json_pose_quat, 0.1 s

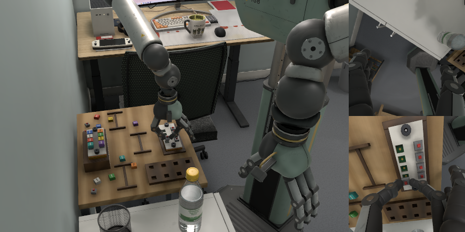R 357 -169 866, 0 -1 -100, -83 56 0, 10, tips 0 -16 144, 23 83 143, 0 12 147, -23 82 143. L 484 309 1095, 0 0 -100, 0 -100 0, 126, tips 0 76 145, 23 -74 147, 0 -74 147, -23 -74 147. Camera 935 525 1629, -53 -60 -60, -76 65 1
{"right": {"position": [0.357, -0.169, 0.866], "rotation": [0.001, 0.471, -0.882, 0.002], "gripper": 0.010, "thumb": [0.000, -0.016, 0.144], "index": [0.023, 0.083, 0.143], "middle": [0.000, 0.012, 0.147], "ring": [-0.023, 0.082, 0.143]}, "left": {"position": [0.484, 0.309, 1.095], "rotation": [0.000, 1.000, 0.000, -0.001], "gripper": 0.126, "thumb": [0.000, 0.076, 0.145], "index": [0.023, -0.074, 0.147], "middle": [0.000, -0.074, 0.147], "ring": [-0.023, -0.074, 0.147]}}

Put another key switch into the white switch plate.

{"right": {"position": [0.358, -0.170, 0.857], "gripper": 0.000, "thumb": [0.000, -0.011, 0.143], "index": [0.023, 0.082, 0.143], "middle": [0.000, 0.003, 0.143]}, "left": {"rotation": [0.001, 1.000, 0.000, -0.001]}}
